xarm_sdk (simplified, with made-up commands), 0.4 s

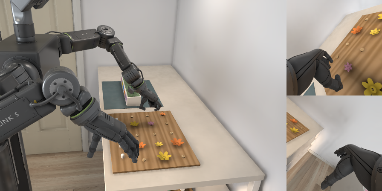R 360 -441 286, 0 0 -100, 100 0 0, 81, tips 13 -10 103, 18 89 104, 3 90 105, -11 90 102, -24 88 86. L 523 159 70, -1 1 -100, -99 15 1, 26, tips 13 -13 91, 13 -66 91, 5 -36 62, -8 -33 55, -18 -33 50. Base. Camera 376 -924 661, 9 90 -42, 100 -8 4
right.set_servo_cartesian([360.4, -440.7, 286.0, -179.9, -0.1, 90.0])
right.set_gripper_position(850)
right.move_thumb(12.5, -10.3, 103.3)
right.move_index(17.8, 89.0, 104.3)
right.move_middle(3.3, 89.6, 105.3)
right.move_ring(-10.6, 89.9, 102.2)
right.move_little(-23.7, 87.8, 85.8)
left.set_servo_cartesian([523.1, 158.7, 70.1, 179.6, 0.4, -98.5])
left.set_gripper_position(273)
left.move_thumb(13.1, -12.7, 90.8)
left.move_index(13.3, -66.0, 91.1)
left.move_middle(5.2, -36.4, 62.3)
left.move_ring(-8.0, -33.3, 55.3)
left.move_little(-18.1, -33.2, 49.6)
base.move(0.0, 0.0, 0.0)

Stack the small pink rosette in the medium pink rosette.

right.set_servo_cartesian([360.1, -440.7, 285.9, -179.9, 0.0, 90.0])
left.set_servo_cartesian([527.7, 132.6, 47.3, 179.9, 0.2, -98.6])
left.move_thumb(13.1, -13.2, 90.9)
left.move_index(13.1, -66.1, 91.1)
left.move_middle(5.2, -36.4, 62.4)
left.move_ring(-8.0, -33.3, 55.4)
left.move_little(-18.1, -33.2, 49.7)
